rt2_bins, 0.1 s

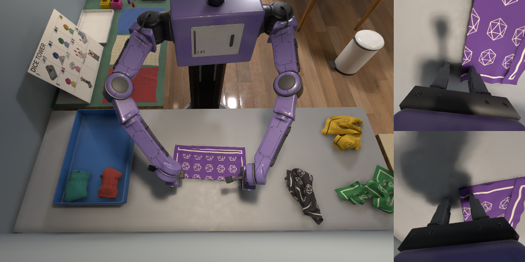R 571 -214 795, -6 4 -100, -99 13 7, 45. L 612 82 795, -8 -6 -100, -99 14 7, 44. Base. Camera 784 -126 1757, -42 2 -91, 9 100 -1

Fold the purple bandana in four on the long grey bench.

0 128 128 128 128 128 128 134 128 128 128 128 128 128 137 128 128 128
